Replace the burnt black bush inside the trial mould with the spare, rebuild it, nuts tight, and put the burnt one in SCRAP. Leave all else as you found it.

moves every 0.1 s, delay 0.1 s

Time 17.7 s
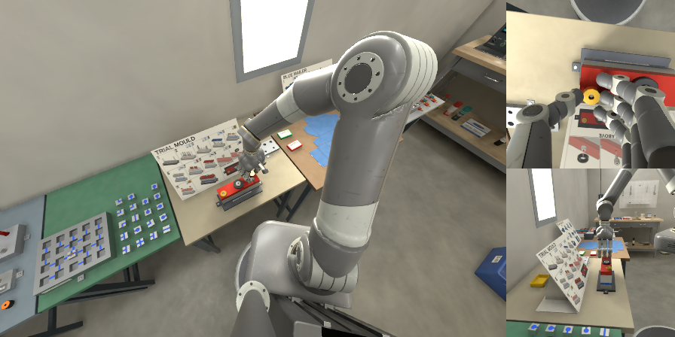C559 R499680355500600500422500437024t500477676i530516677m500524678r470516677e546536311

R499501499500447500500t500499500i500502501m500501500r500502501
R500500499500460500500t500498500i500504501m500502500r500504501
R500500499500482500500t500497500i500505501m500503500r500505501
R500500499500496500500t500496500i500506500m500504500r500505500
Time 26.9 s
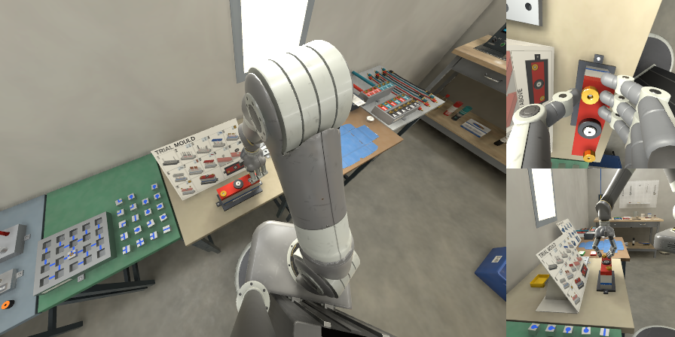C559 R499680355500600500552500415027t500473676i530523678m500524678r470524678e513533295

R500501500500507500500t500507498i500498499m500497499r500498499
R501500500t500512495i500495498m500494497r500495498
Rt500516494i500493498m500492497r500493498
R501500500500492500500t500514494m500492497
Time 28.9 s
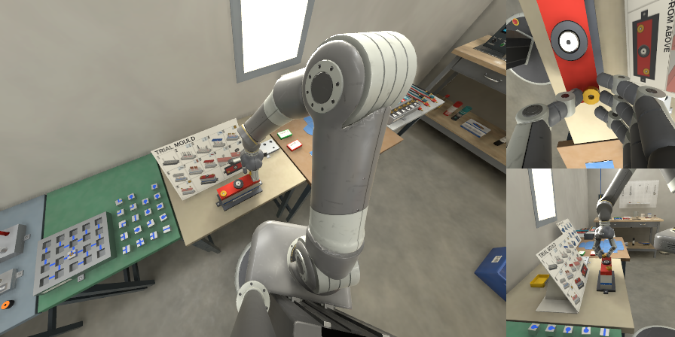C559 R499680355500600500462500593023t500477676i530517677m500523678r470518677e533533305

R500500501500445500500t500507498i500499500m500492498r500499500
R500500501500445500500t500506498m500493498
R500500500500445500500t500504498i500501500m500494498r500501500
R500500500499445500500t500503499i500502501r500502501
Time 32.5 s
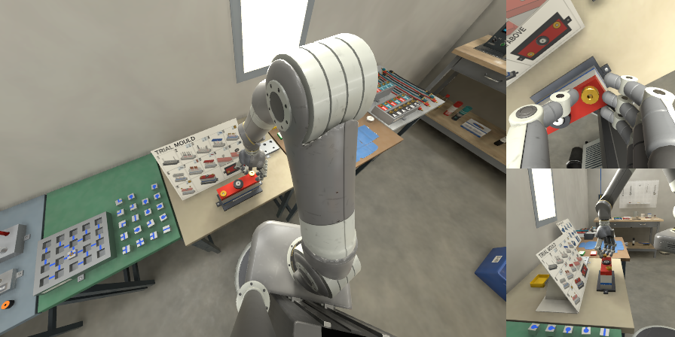C559 R499679355500600500598500479035t500470675i530528678m500528678r470528678e519533298

R500500500500557499500t500504500i500496500m500496500r500496500
R500501500500552499500t500504500i500496500m500496500r500496500
R500502500500538500500i500496500m500496500r500496500
R500501500500517500500t500501500i500501500m500500501r500501500
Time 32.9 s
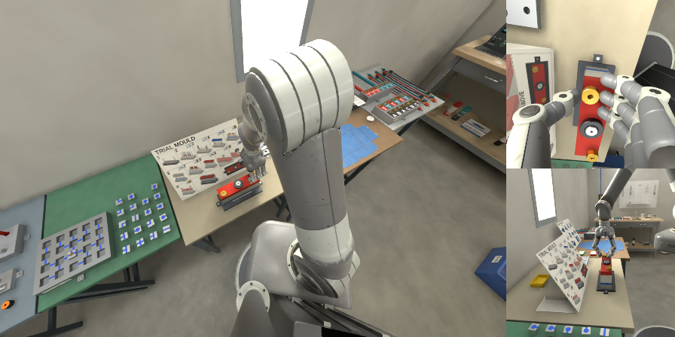C559 R499680355500600500551500414026t500474675i530523678m500524678r470523678e513533295

R500500500500489500500t500505498i500498499m500498499r500498499
R500500500500466500500t500512496i500495498m500494498r500495498
R501500500500452500500t500516494i500492498m500491497r500492498
R501500499500445500500t500514495
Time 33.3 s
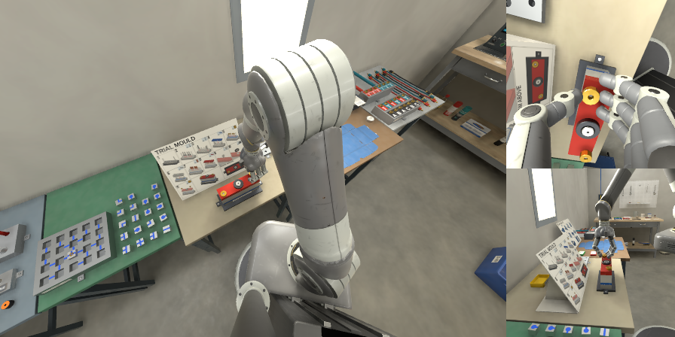C559 R499680355500600500572500430024t500476675i530520677m500523678r470520677e513533296

R501500499500443500500t500514495i500495499m500490497r500495499
R502500499500442500500t500514495m500489497
R502500499500443500500m500488497
R502499499500445501500t500513496
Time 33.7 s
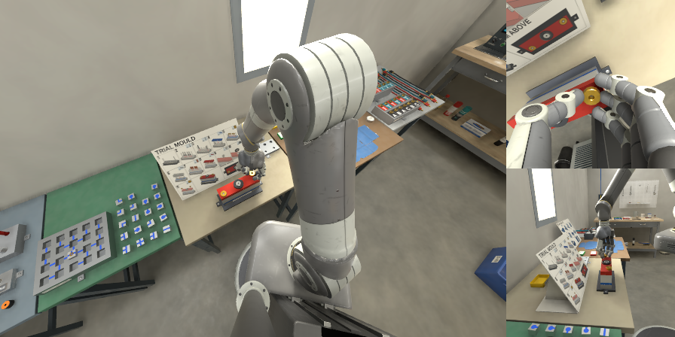C559 R498680355500600500599500511023t500478675i530514675m500524678r470514675e520533299

R502499500500445501500t500512496m500489497
R502500500500445500500t500510497i500501501r500501501
R502500501500445500500t500510497m500490497
R502500501500445500500t500508498i500502501r500502501
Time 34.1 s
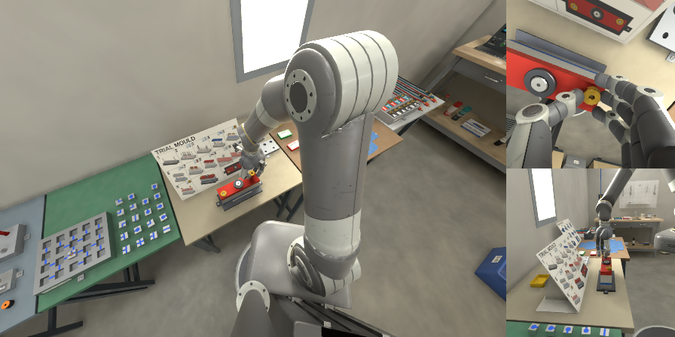C559 R498680355500600500557500582023t500478675i530514676m500524678r470514676e525532301

R502500501500445500500t500507498m500491498e518501509
R501500501500445500500t500506498i500502500m500493498r500502500
R501500501499445500500t500505498i500503500m500494498r500503500
R501500501499445500500t500504499i500503501m500493498r500503501
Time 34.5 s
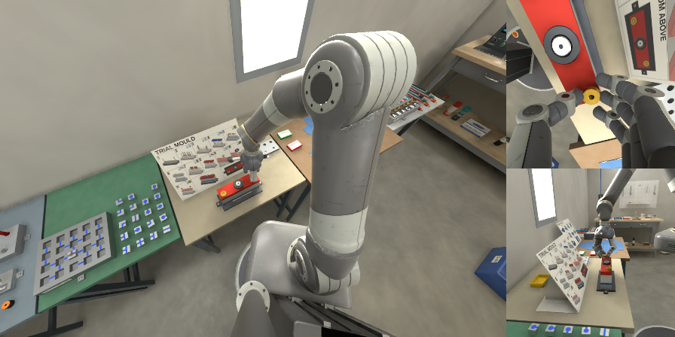C559 R498680355500600500476500597023t500477675i530516676m500524678r470516676e532533304

R500500501500445500500i500501501r500501501
R500500501500445501500t500507498i500499500m500492498r500499500
R500500501500445500500t500509497m500491497r500498499
R500500501500445500500i500498499r500498499
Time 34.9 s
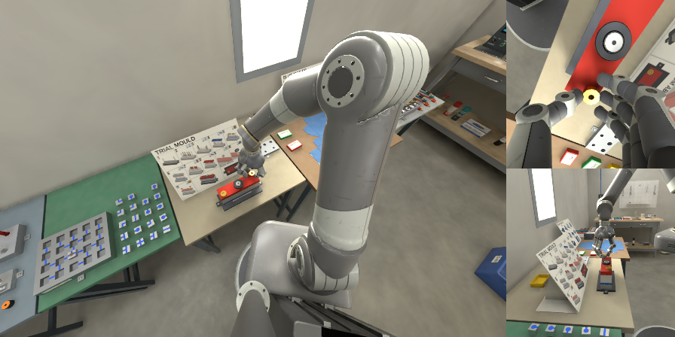C559 R499680355500600500411500546024t500477676i530517677m500524678r470517677e539534307

R500501500500445500500t500508498i500499500m500491498r500499500
R500500500500445500500t500507498
R500500500500446500500
R499501500499446500500t500505498i500501500m500492498r500501500
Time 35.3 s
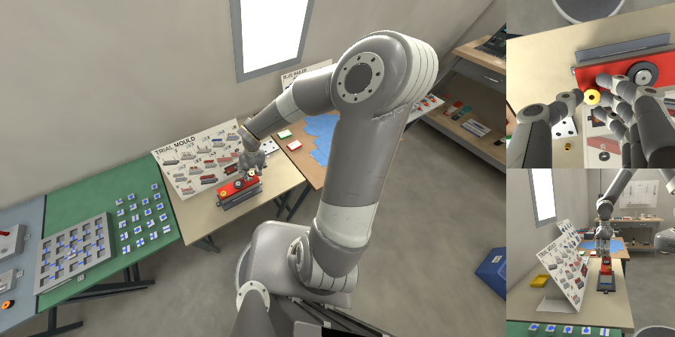C559 R499680355500600500407500462023t500478675i530516677m500524679r470516677e545536310

R500500499500446500500t500503499m500494498
R500500499500447500500i500502500r500502500
R500500499500453500500t500503499i500502501r500502501
R500501500500473500500t500505499i500500501m500493498r500500501
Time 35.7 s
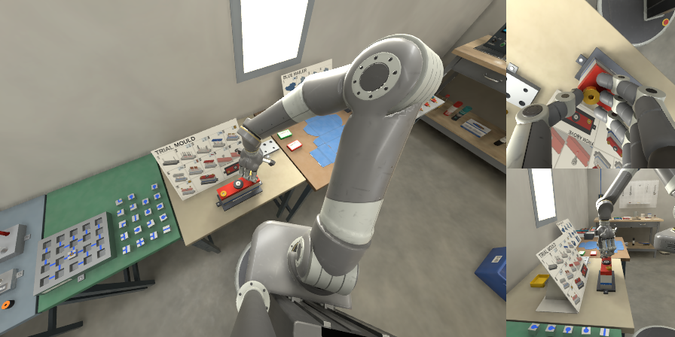C559 R499680355500600500465500406024t500476676i530518677m500524679r470517677e552539314

R500500500500492500500t500507498i500499500m500492498r500499500
R500500499500499500500
hold
R500499499t500505499m500493498
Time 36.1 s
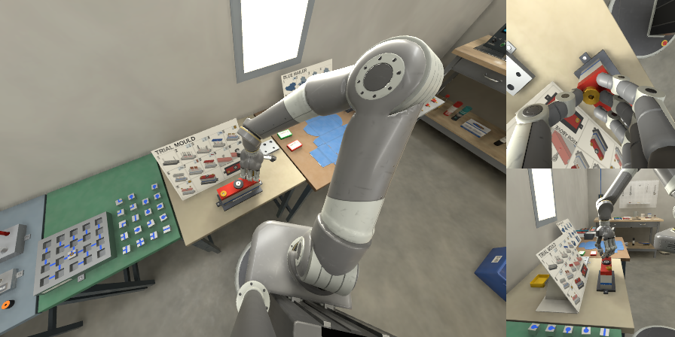C559 R499680355500600500480500402023t500477676i530517677m500523679r470517677e554540315

R500496499t500504499i500501500m500494498r500501500
R500493499
R500491500t500504499
R500492500
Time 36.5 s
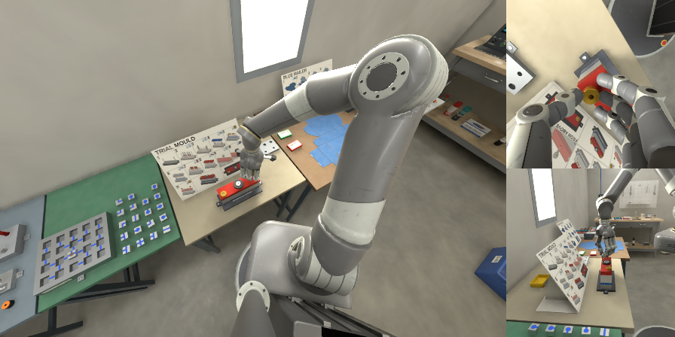C559 R499678355500600500480500402024t500476676i530518677m500523679r470518677e555539314

hold
R500499500m500493498
hold
R500499500
R500498500500501500500
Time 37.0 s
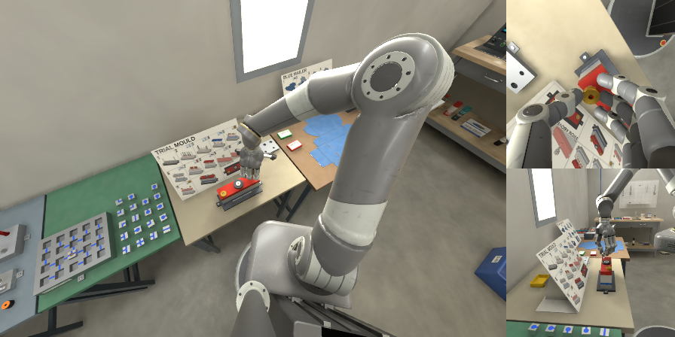C559 R499676355500600500480500402024t500476676i530518677m500523679r470518677e555538312

R501495501500504500500
R503493502500510500500
R507494503500523500500
R511496505500535500500
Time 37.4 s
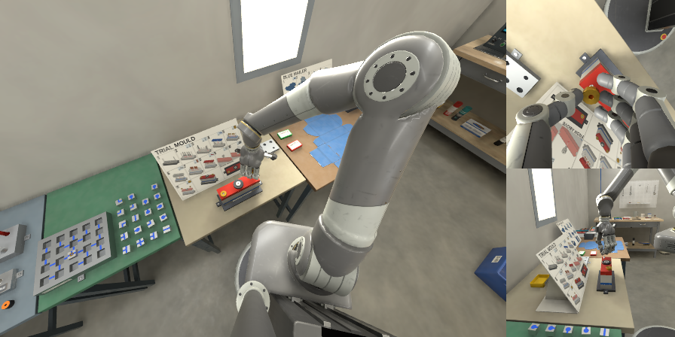C559 R499674356500600500467500406024t500476676i530518677m500523679r470518677e555537311

R513498507500544500500
R514499508500550500500
R514499508500552500500
R514499508500552500500
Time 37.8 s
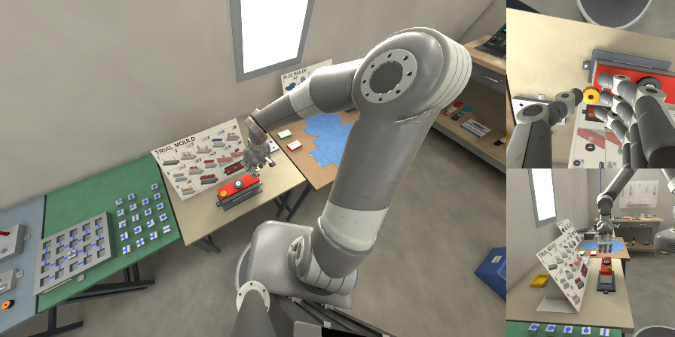C559 R505673359500600500414500450024t500476676i530518677m500523679r470518677e552534307

R515500508500552500500
R515500508500552500500
R514501507500551500500
R514505507500551500500
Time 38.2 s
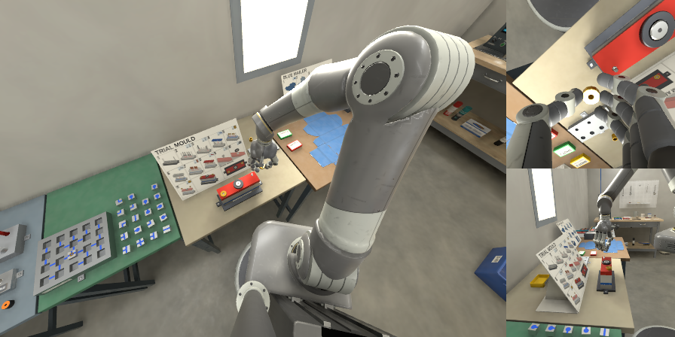C559 R512673363500600500404500528024t500476676i530518677m500523679r470518677e549533305

R514515507500549500500
R513526507500547499500
R513537507500547499500
R512545507500546500500
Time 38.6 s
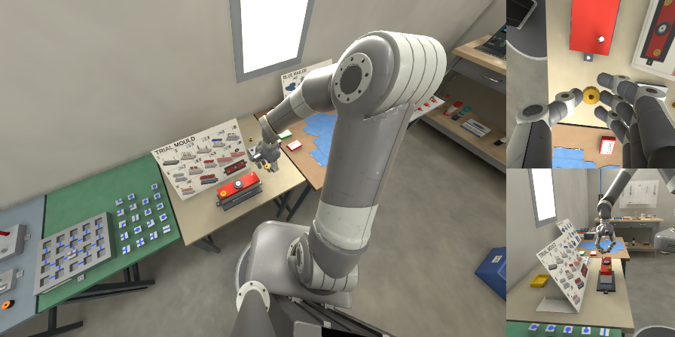C559 R518682366500600500450500587024t500476676i530518677m500523679r470518677e545535309

R512545506501542500500
R511540505501536500500
R506531503501524500500
R503524501501512500500
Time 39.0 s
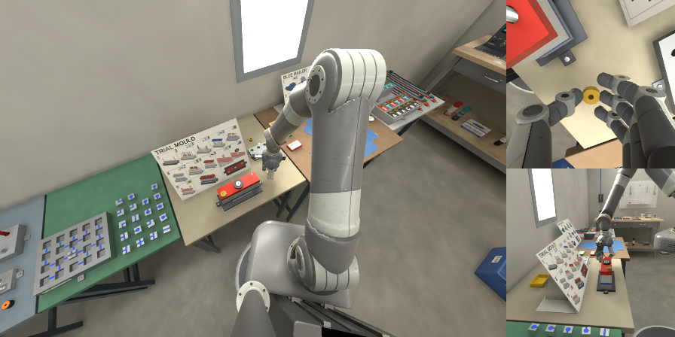C559 R523701368500600499508501600024t500476676i530518677m500523679r470518677e539545322

R501516500
R500511500
R500507500
R500505500500501500500t500503499m500495499
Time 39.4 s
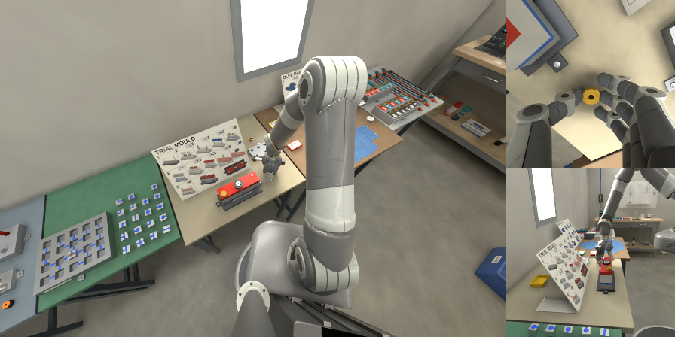C559 R523708369500600500515500599024t500476676i530518677m500523679r470518677e537550327

R500503500t500501500m500499500
Rt500499500i500501500m500501500r500501500
Rt500497500i500503500m500502500r500503500
Rt500496500i500504500m500504500r500504500
Rt500495500i500506500m500505500r500506500
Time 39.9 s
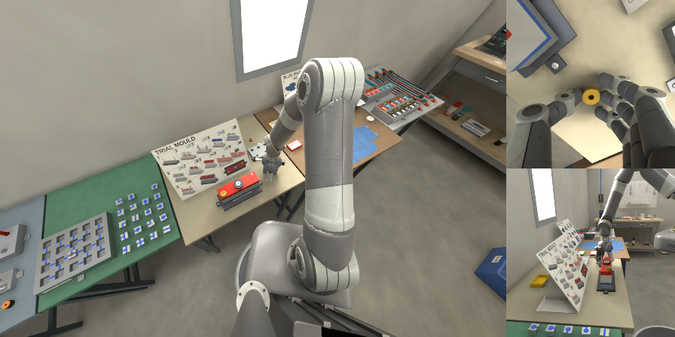C559 R523709369500600500516500599026t500475676i530519677m500525679r470519677e536551328

Rt500489500i500511501m500511500r500511501
Rt500488500i500510501m500511500r500510501
Rt500489500i500508501m500510500r500508501
Rt500492499m500507499
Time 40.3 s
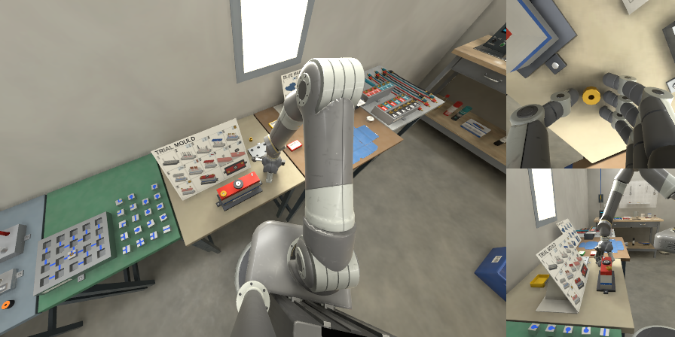C559 R523709369500600500516500599042t500467676i530528678m500532678r470528678e536551328

Rt500498499
Rt500503500m500501500
Rm500496500r500501500
Ri500502500m500494500
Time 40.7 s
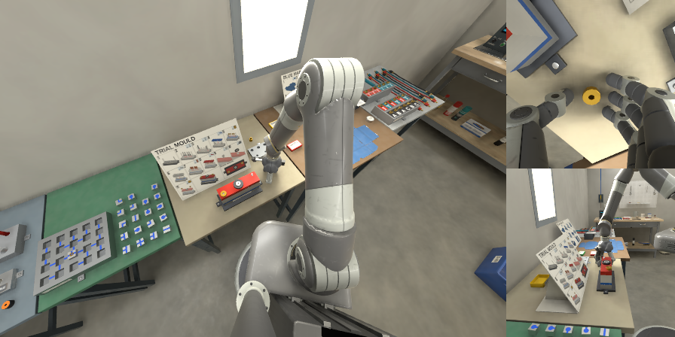C559 R523709369500600500516500599053t500462675i530531678m500538678r470532678e536551328

Rt500502500m500495500
R500499500r500501500
R500495500
R499487499m500501500
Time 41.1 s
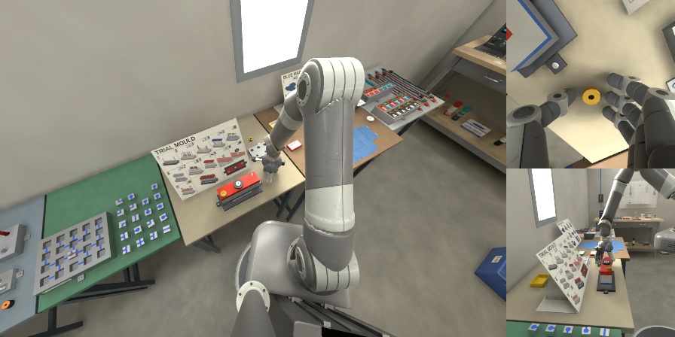C559 R523709369500600500516500599045t500464676i530533678m500533678r470532678e536551328

R497473498500502500500t500504499i500498500m500499500r500498500
R494461496500505500500t500501500i500499500m500501500r500499500
R490455492500509500500t500506499i500497500m500497500r500497500
R486454490500513500500t500499500i500500501m500501500r500500501
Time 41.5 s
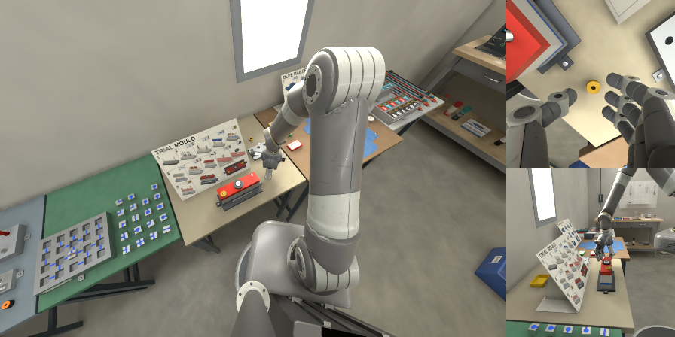C559 R521695367500600500521500598044t500466675i530532678m500533678r470532678e537543320

R482455488499516500500t500504499i500497499m500498500r500497499
R478459485499519500500t500498501i500501500m500500501r500501500
R470470480499526500500e491485469
R463482475499532500500t500498501i500501500
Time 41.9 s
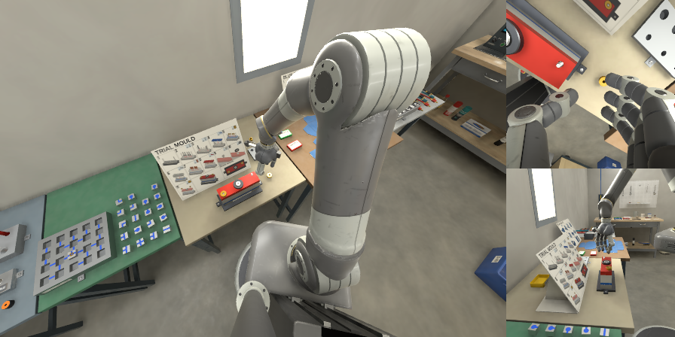C559 R512676361500600501547499588041t500468675i530531678m500532678r470530678e534532303

R461492473499534500500
R460497472500535500500
R460499472500536500500
R460498472500536500500
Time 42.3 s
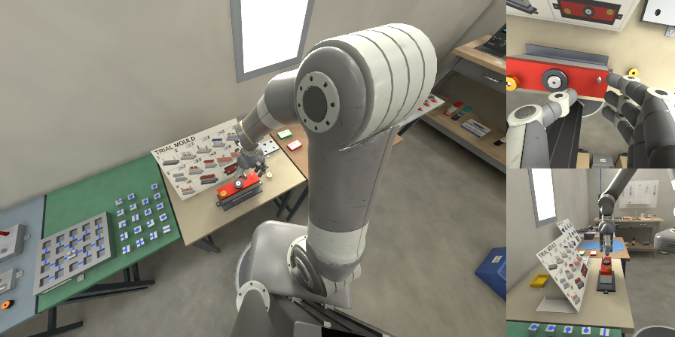C559 R495673348500600500586500551042t500466676i530531678m500532679r470531678e527528293

R460498473499535500500
R460498472499535501500
R460498472500535501500
R462499473500535500500
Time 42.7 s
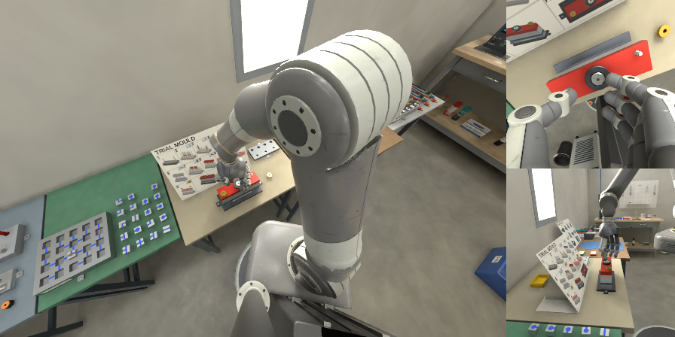C559 R477672336500600500600500499042t500466676i530531678m500532679r470531678e519528287

R471505480500526500500
R483511489500515500500
R493515495500507501500
R499515499500502501500
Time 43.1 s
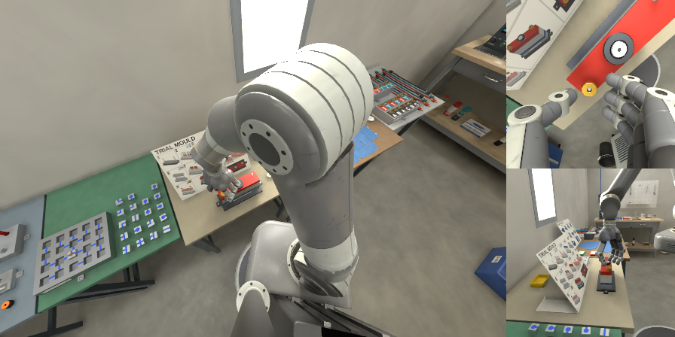C559 R466675328501600500594499466042t500466676i530531678m500532679r470531678e512529283

R501514500
R500512500t500503500i500498500m500496499r500498500
R500507500t500511500i500490500m500488499r500489500
Rt500503499i500499500m500498499r500498500
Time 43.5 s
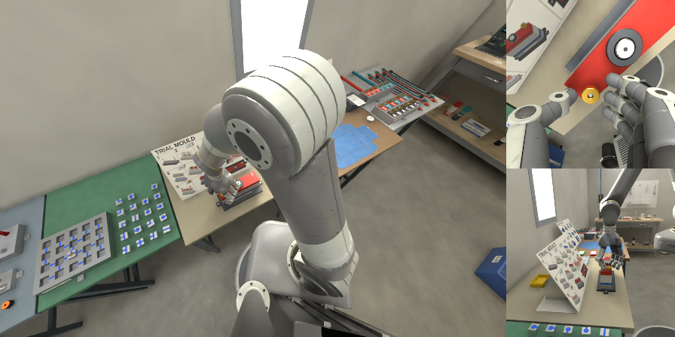C559 R466681328500600500594500465040t500467676i530530678m500530678r470531678e508532286

Rt500501500i500499500m500499500r500499500
Rt500505500i500495500m500496500r500495500
Rt500504500i500495500m500496500r500495500
Rt500505500m500496500r500495500
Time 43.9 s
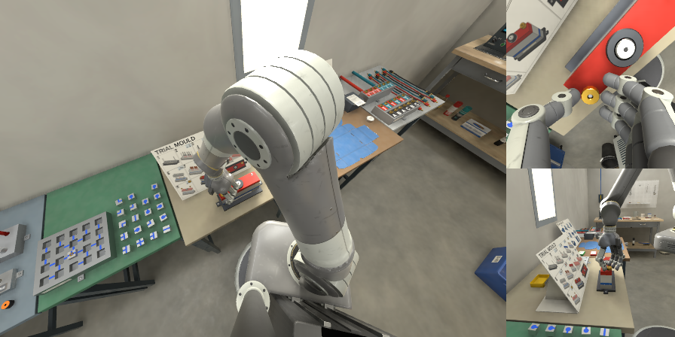C559 R466681328500600500594500465029t500473676i530525678m500525678r470525678e508532287

Rt500502499i500499500m500499500r500499499
Rt500509497i500497499m500496499r500497499
Rt500515495i500494498m500492498r500494498
Rt500517494i500493498m500491497r500493498
Rt500517494i500494498m500489497r500493498
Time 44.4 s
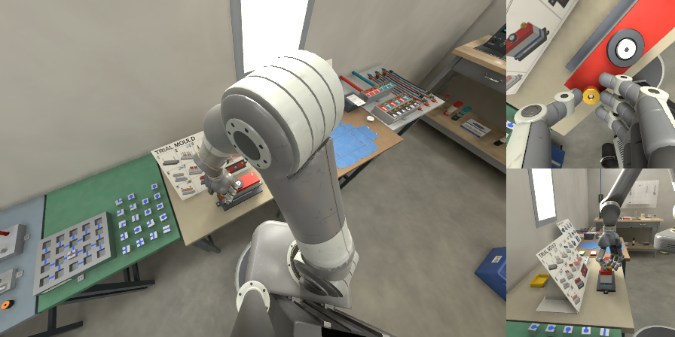C559 R465681328500600500594500465025t500476675i530519677m500524678r470519677e508532287

Ri500495499m500488497
Rt500515495
Rt500513495i500499500m500488497
R503500499500498500500t500510497i500502501m500489497r500501501
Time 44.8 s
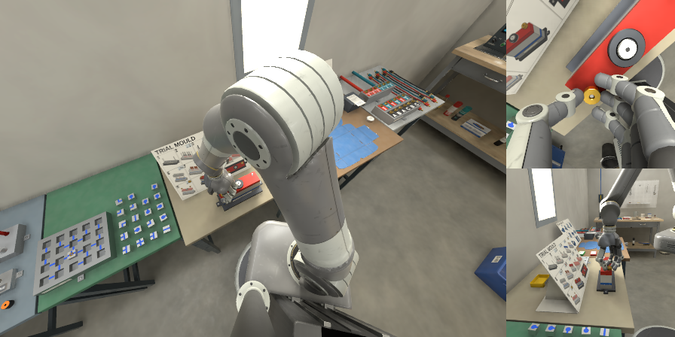C559 R465681328500600500594500465024t500477675i530514675m500525678r470514675e508532287

R503500499500480500500t500509497i500503501m500491498r500502501
R502500499500457500500t500508498
R502500499500446500500t500507498i500502501m500493498r500502501
R502500500500444500500t500506498i500502501r500503501
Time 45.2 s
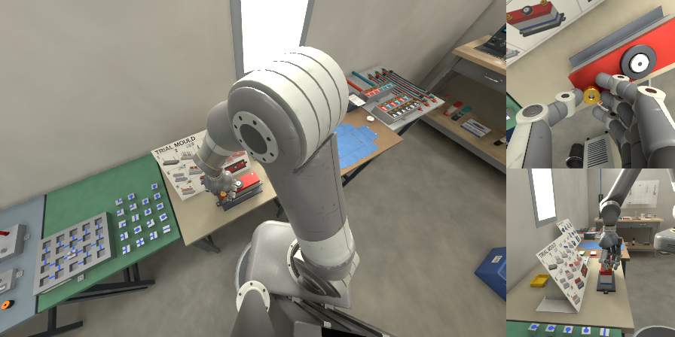C559 R465681328500600500600500508025t500477676i530516676m500525678r470515676e509532288

R502500500500444500500t500506498i500502501
R502500500500444500500t500505498i500502500
R502500500500445500500
R501500500500445500500t500506498
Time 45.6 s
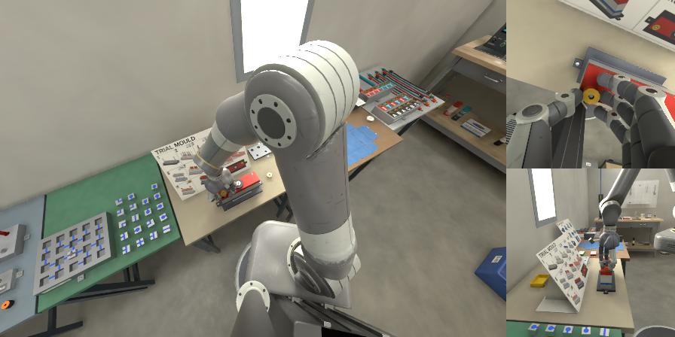C559 R465681328500600500559500581025t500476676i530518677m500524678r470517677e514532293

R501500501500444500500t500508498i500499500m500492498r500499500
R501500501500444500500t500510497
R501500500500445500500m500491497r500498499e512503515
R500500501500446500500i500498499
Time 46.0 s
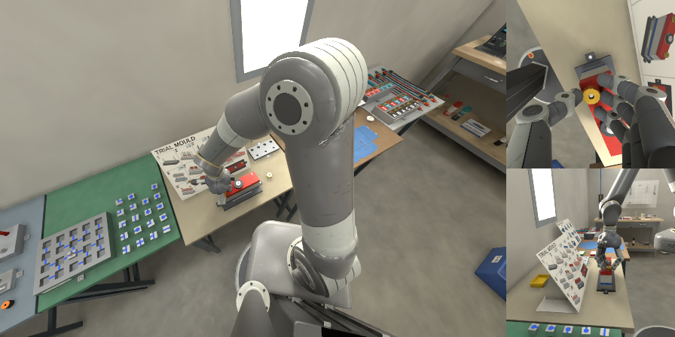C559 R466681328500600500477500597025t500476676i530518677m500524678r470517677e518533298

R500500501500446500500t500508498i500499500m500492498r500499500
R500500501500445500500t500507498
R500500501500445500500t500506498i500501501r500501501
R499500500500445500500t500505498m500493498
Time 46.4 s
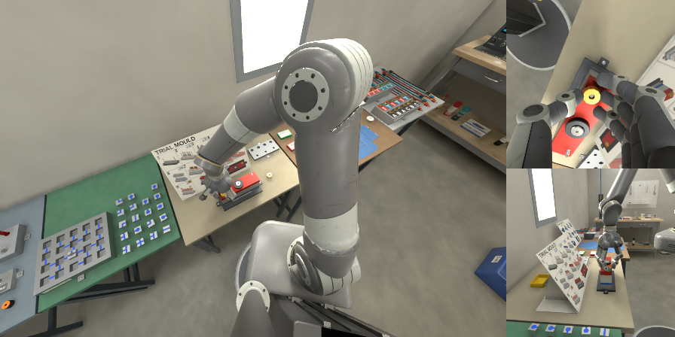C559 R466681328500600500412500547025t500477676i530517677m500525679r470516677e523535304

R499500500500445500500t500504498i500502500r500502500
R499500500500446500500t500504499i500502500m500494498
R500500500500446500500t500504499m500493498r500502500
R500500499500446500500t500507498i500499500m500492498r500499500
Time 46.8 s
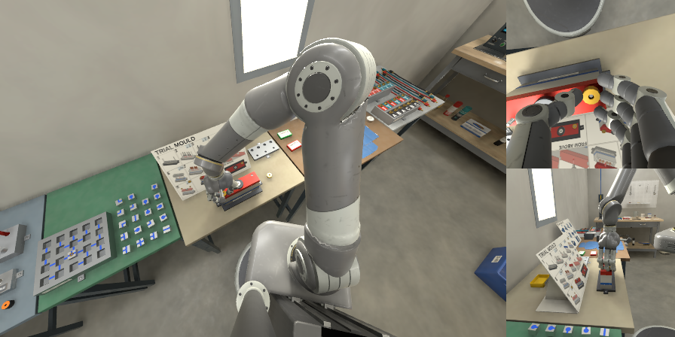C559 R466681328500600500406500465026t500476676i530519677m500525678r470518677e528537310

R500500499500447500500t500510497i500497500m500491498r500498500
R500501499500448500500i500497499r500497499e515512518
R500500499500448500500
R500500499500448500500t500509497i500501500m500493498r500500499
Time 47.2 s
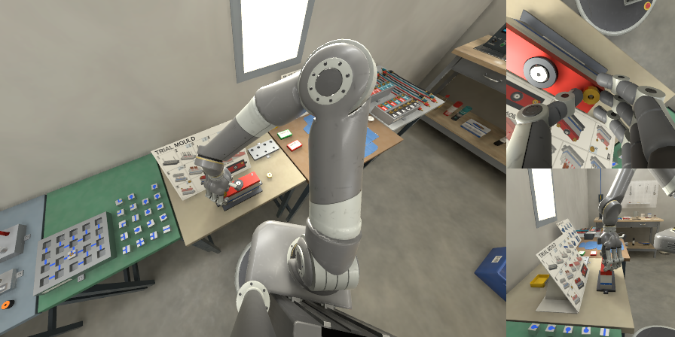C559 R466681328500600500462500407025t500476676i530517677m500524678r470516677e534541316

R500501498500450499500t500507498r500501501
R500500498500452499500t500505498i500502501m500494498r500502501
R501500499500456500500m500493498e510510512
R501500499500470500500t500503499m500496499
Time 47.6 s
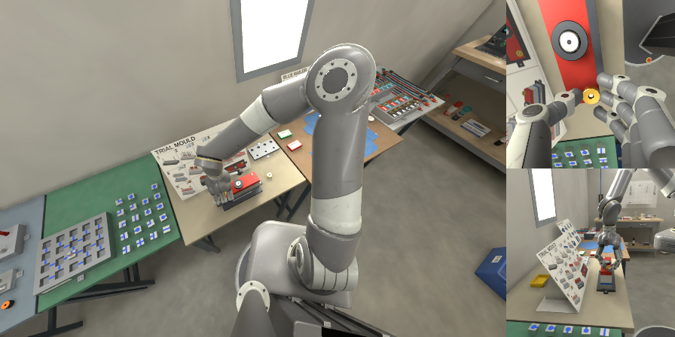C559 R466680328500600500537500407025t500476676i530518677m500524679r470517677e538545322

R501499499500494500500t500501500i500499500m500499500r500499500
R501499498500518500500t500499500i500501499m500501500r500500499e493491489
R501499498499537500500t500498500i500502500m500503500r500502500e477478472
R501499499500549500500t500497500i500504500m500504500r500504500e471476465
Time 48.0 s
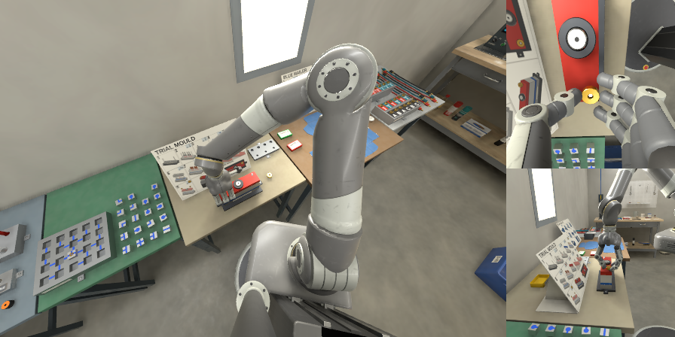C559 R466680328500600500534500406027t500474676i530518677m500524679r470516677e539545322

R499498500500553500500t500495500i500508501m500507500r500509501
R500499501500552500500t500494500i500509501m500504500r500510501
R502500502500553500500t500495499r500508501
R500500500500554500500t500498499i500504500m500500499r500505500
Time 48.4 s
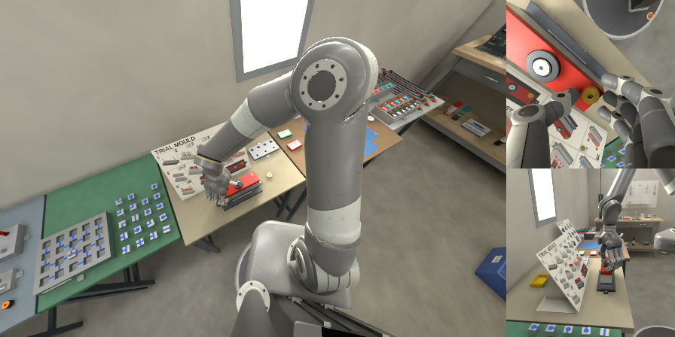C559 R466680328500600500455500411039t500469677i530526678m500530679r470525678e529537311

R500500499500554500500t500500499i500502500r500503500
R500499500500555500500
R501500500500555500500t500501500i500501500
R500500500500554500500
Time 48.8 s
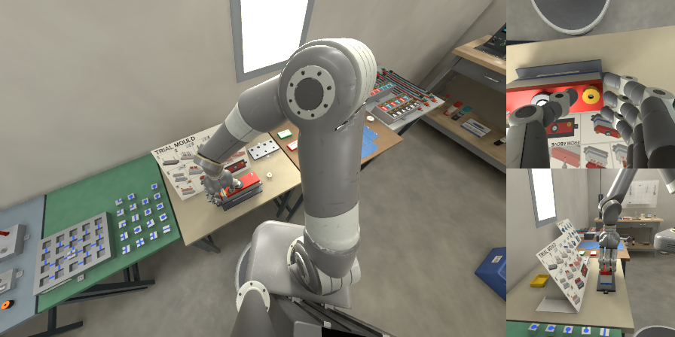C559 R466680328500600500403500475039t500468676i530529678m500530678r470529678e525535305

R500500500500554500500
R500500500500555500500
R500499500500555500500
R500499500500554500500
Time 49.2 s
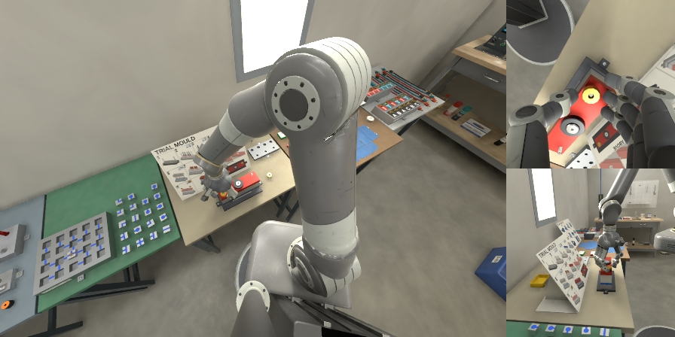C559 R466680328500600500418500557039t500468676i530529678m500530678r470529678e520533299

R500500499500554500500
R500500499500554500500
R500500500500554500500
R500500500500555500500
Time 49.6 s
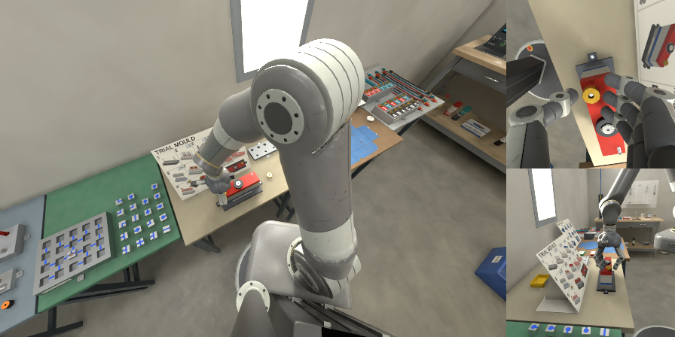C559 R466680328500600500488500599039t500468676i530529678m500530678r470529678e515532294

R500500500500555500500
R500500500500554500500
R501500500500554500500t500505500i500496500m500496500r500496500
R501500500500554500500m500491500
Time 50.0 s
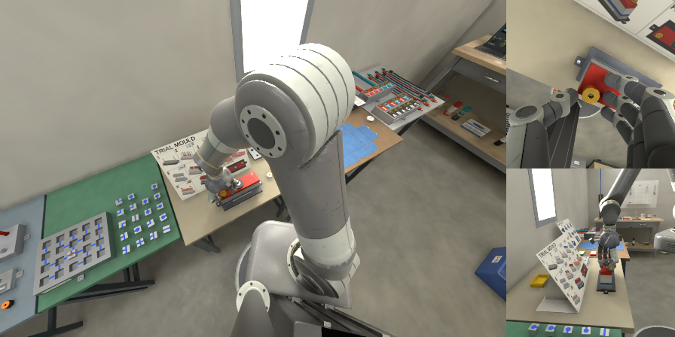C559 R466680328500600500567500574038t500468676i530529678m500530678r470529678e511532290

R500500500500555500500i500496500m500496500r500496500
R500500500500556499500t500505500i500496500m500496500r500496500
R500501500500554499500t500505500i500496500m500496500r500496500
R500501500501540500500i500496500r500496500
